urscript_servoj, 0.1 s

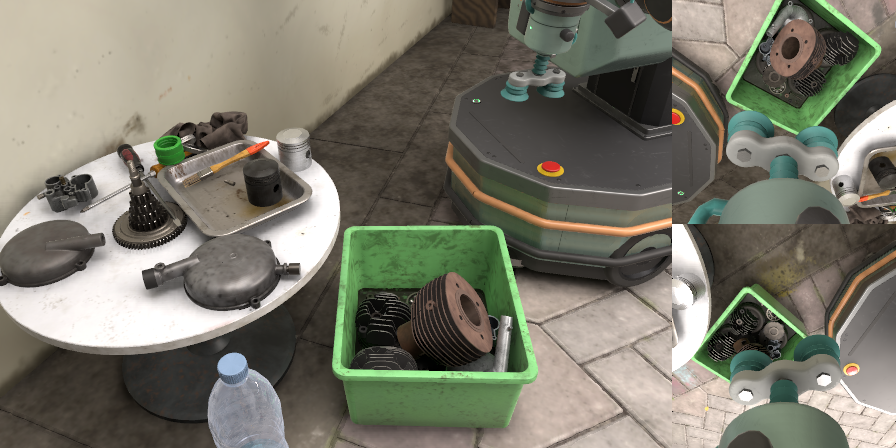R joints 141 9 67 100 62 -47 55, 458 -24 583, 1 6 -100, -79 -61 -4, 40. L joints 161 -13 -47 129 -40 -40 73, 381 368 540, 8 -8 -99, 100 -2 8, 40. Torso joints 97. Camera 760 931 853, -17 -77 -61, -96 26 -6
servoj([2.4670, 0.1642, 1.1639, 1.7380, 1.0905, -0.8225, 0.9616]) # right
rq_move(0) # right
servoj([2.8121, -0.2349, -0.8250, 2.2492, -0.6930, -0.7019, 1.2665]) # left
rq_move(0) # left
set_torso([0.097])

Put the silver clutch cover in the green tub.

servoj([2.4815, 0.1613, 1.1632, 1.7250, 1.0980, -0.8418, 0.9504]) # right
servoj([2.8278, -0.2392, -0.8279, 2.2395, -0.6985, -0.7257, 1.2751]) # left
set_torso([0.081])
